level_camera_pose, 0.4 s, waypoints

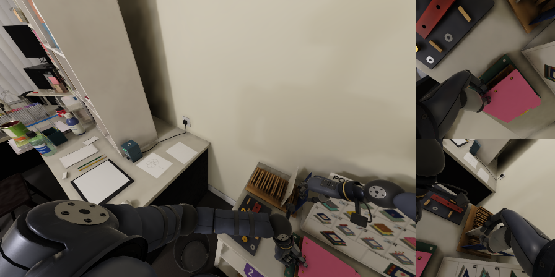R 398 541 277, 6 99 11, -68 -4 73, 5, tips 16 38 123, 23 59 124, 6 58 124, -10 40 65, -22 39 58. L 348 681 101, 72 42 -55, 29 -90 -31, 0, tips 14 -41 123, 23 -53 125, 6 -52 125, -10 -43 56, -22 -42 51. Base. Camera 739, 0 64 77, 100 0 0
R600635319506599511432496573005t500500500i500500500m500500500r500500500l500500500 L587670275572542445529410469000t500500500i500500500m500500500r500500500l500500500 B500500500

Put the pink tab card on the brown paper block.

R603637339509596525419493559013t499495502i500502502m500503502r500500501l500500502 L587671275565556449540417461000t501484493i499508497m500509495
